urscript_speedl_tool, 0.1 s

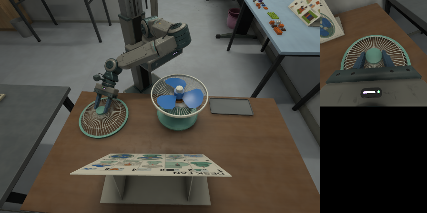R -322 622 466, -33 60 -73, -92 -1 40, 49. Base. Camera 1430, -3 79 61, 100 3 0

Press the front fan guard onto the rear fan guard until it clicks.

speedl(in_tool([0.059, 0.001, -0.042, 0.07, 0.00, -0.06]), a=5)
rq_move(166)
set_base([0.000, 0.000, 0.00])
